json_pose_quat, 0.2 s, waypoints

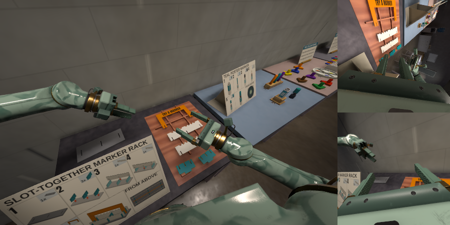R 389 -170 262, 79 61 2, 61 -79 -4, 110. L 476 50 284, -2 -80 -60, -20 -59 78, 30. Base. Camera 125 -21 628, 66 -18 -73, -26 -97 0
{"right": {"position": [0.389, -0.170, 0.262], "rotation": [0.245, -0.665, -0.214, -0.672], "gripper": 0.110}, "left": {"position": [0.476, 0.050, 0.284], "rotation": [0.445, 0.890, -0.095, 0.038], "gripper": 0.030}, "base": [0.000, 0.000, 0.000]}

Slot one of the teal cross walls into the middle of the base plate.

{"right": {"position": [0.378, -0.170, 0.224], "rotation": [0.210, -0.709, -0.165, -0.653]}, "left": {"position": [0.477, 0.043, 0.279], "rotation": [0.453, 0.887, -0.086, 0.030]}}
